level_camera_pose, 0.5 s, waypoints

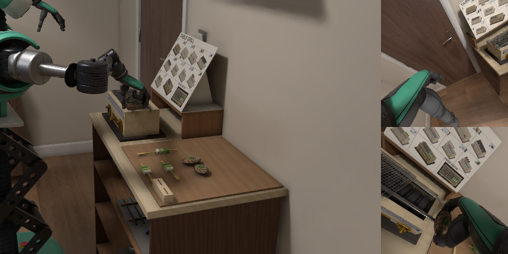R -202 548 1727, -1 100 0, 92 1 38, 63, tips 15 7 125, 24 85 126, 6 85 125, -10 41 57, -22 41 52. L -666 336 2225, 0 100 0, -85 0 -53, 96, tips 15 12 123, 21 -106 124, 4 -106 125, -13 -107 122, -28 -104 102. Base. Camera 1525, 2 34 94, 100 -5 0
R449637682499600500592501538063t500500500i500500500m500500500r500500500l500500500 L334584806500600500415500447096t500500500i500500500m500500500r500500500l500500500 B500500500

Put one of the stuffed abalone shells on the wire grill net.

R440630717499600501592501538048t500511500i499495500m500493500r500502499l500501499
